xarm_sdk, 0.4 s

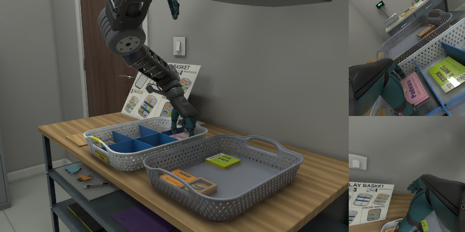R 543 -148 463, 9 2 -100, -54 -84 -7, 96, tips 15 -12 123, 21 106 124, 4 106 125, -13 107 122. L 330 -78 46, 0 1 -100, 100 -1 0, 51, tips 15 -2 124, 15 -90 126, 6 -45 63, -11 -43 56. Base. Camera -386 589 367, 73 -64 -25, -66 -75 0
right.set_servo_cartesian([542.5, -147.7, 462.9, -176.3, -3.8, -33.3])
right.set_gripper_position(850)
right.move_thumb(14.9, -12.0, 123.1)
right.move_index(21.1, 105.6, 124.2)
right.move_middle(3.9, 106.3, 125.3)
right.move_ring(-12.5, 106.7, 121.6)
left.set_servo_cartesian([330.3, -77.7, 45.6, -179.7, -0.5, 89.2])
left.set_gripper_position(450)
left.move_thumb(15.3, -1.6, 124.3)
left.move_index(15.0, -89.6, 125.6)
left.move_middle(6.3, -45.1, 62.6)
left.move_ring(-10.8, -43.1, 55.8)
base.move(0.0, 0.0, 0.0)

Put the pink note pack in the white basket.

left.set_servo_cartesian([330.1, -77.7, 18.3, -179.9, -0.5, 89.2])
left.set_gripper_position(318)
left.move_thumb(15.3, -13.6, 124.3)
left.move_index(15.0, -78.6, 125.6)
left.move_middle(6.3, -44.3, 63.2)
left.move_ring(-10.8, -43.2, 55.7)
base.move(0.2, 0.0, 0.0)
